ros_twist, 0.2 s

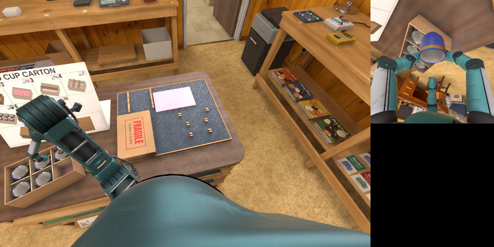R 413 336 174, -7 36 -93, -93 -35 -7, 60, tips 0 -35 153, 31 18 154, -38 22 152. Base. Camera 99 -16 658, 54 -13 -83, -23 -97 0

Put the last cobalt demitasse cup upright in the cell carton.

twist: {linear: {x: -0.064, y: 0.072, z: -0.028}, angular: {x: -0.09, y: 0.52, z: 0.42}}
gripper: {position: 0.045}
thumb: {thumb_x: 0.000, thumb_y: 0.000, thumb_z: 0.000}
index: {index_x: 0.000, index_y: 0.000, index_z: 0.000}
middle: {middle_x: 0.000, middle_y: 0.000, middle_z: 0.000}
cmd_vel: {linear: {x: 0.000, y: 0.000}, angular: {z: 0.00}}
